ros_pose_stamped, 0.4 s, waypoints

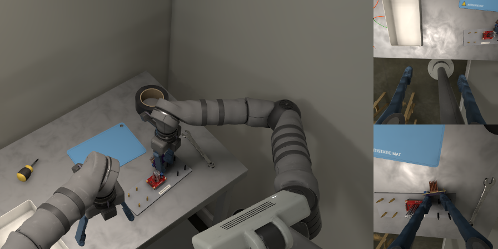R 502 -330 30, 0 1 -100, 5 -100 -1, 25. L 415 26 231, 0 0 -100, -35 -94 0, 124. Camera -104 492 1542, 34 -52 -79, -79 -61 6
right_pose: {position: {x: 0.5019, y: -0.3302, z: 0.0297}, orientation: {x: -1.000, y: -0.026, z: -0.001, w: 0.003}}
right_gripper: {position: 0.0251}
left_pose: {position: {x: 0.4151, y: 0.0264, z: 0.2312}, orientation: {x: 0.984, y: -0.180, z: 0.000, w: 0.000}}
left_gripper: {position: 0.1240}

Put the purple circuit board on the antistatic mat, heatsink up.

right_pose: {position: {x: 0.5099, y: -0.3301, z: 0.0297}, orientation: {x: -1.000, y: -0.026, z: -0.001, w: 0.003}}
left_pose: {position: {x: 0.4152, y: 0.0264, z: 0.2311}, orientation: {x: 0.984, y: -0.180, z: 0.000, w: 0.001}}
